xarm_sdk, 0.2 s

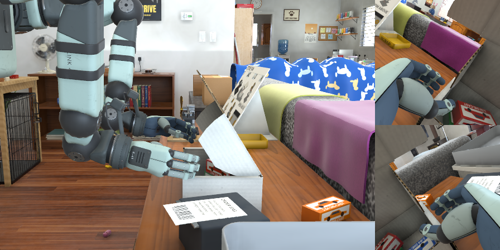R 532 -107 817, 76 59 -27, 61 -79 -3, 27, tips 13 19 105, 17 58 105, 4 60 106, -11 60 102. L 535 116 817, 78 -57 -27, -59 -81 2, 27, tips 12 -19 105, 18 -58 105, 3 -60 105, -10 -60 102. Base. Camera 522 -810 1018, 1 98 -19, 100 -1 0
right.set_servo_cartesian([531.5, -107.1, 817.2, -174.1, -74.2, 32.0])
right.set_gripper_position(285)
right.move_thumb(12.7, 19.4, 104.6)
right.move_index(17.2, 58.4, 105.0)
right.move_middle(3.6, 59.7, 105.7)
right.move_ring(-10.7, 60.0, 102.4)
left.set_servo_cartesian([534.6, 115.9, 817.3, 176.3, -74.5, -32.4])
left.set_gripper_position(286)
left.move_thumb(12.4, -19.1, 104.5)
left.move_index(18.2, -58.1, 104.9)
left.move_middle(3.4, -59.6, 105.4)
left.move_ring(-10.2, -60.1, 102.4)
base.move(0.0, 0.0, 0.0)

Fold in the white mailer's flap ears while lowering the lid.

right.set_servo_cartesian([524.6, -137.2, 845.6, -161.3, -68.3, 21.3])
right.set_gripper_position(497)
right.move_thumb(12.7, 8.4, 104.6)
right.move_index(17.2, 70.4, 105.0)
right.move_middle(3.6, 70.7, 104.7)
right.move_ring(-10.7, 71.0, 102.4)
left.set_servo_cartesian([522.0, 146.5, 842.5, 162.6, -73.4, -16.7])
left.set_gripper_position(503)
left.move_thumb(12.4, -8.1, 104.5)
left.move_index(17.2, -71.1, 104.9)
left.move_middle(3.4, -70.6, 105.4)
left.move_ring(-10.2, -71.1, 102.4)
base.move(0.1, 0.1, 0.0)
